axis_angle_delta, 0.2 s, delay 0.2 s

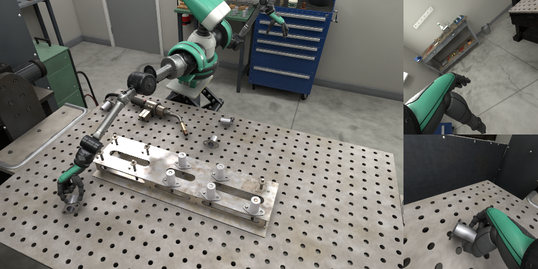R -71 -956 30, 29 -36 -89, -83 -56 -4, 21, tips 15 22 124, 15 72 125, 6 44 75, -10 40 66, -22 39 60. L 368 468 230, 0 0 -100, -100 0 0, 96, tips 15 12 123, 21 -106 124, 4 -106 125, -13 -107 122, -28 -104 102. Base. Camera 644 -1380 916, -30 70 -64, 92 39 0

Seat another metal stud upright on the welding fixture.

right position: 0.0 0.0 0.0; rotation: -0.39 -0.04 -0.92 0.1; gripper: 1.4; thumb: 0.0 0.9 0.0; index: 0.0 0.1 0.0; middle: 0.0 0.0 0.0; ring: 0.0 0.0 0.0; little: 0.0 0.0 0.0
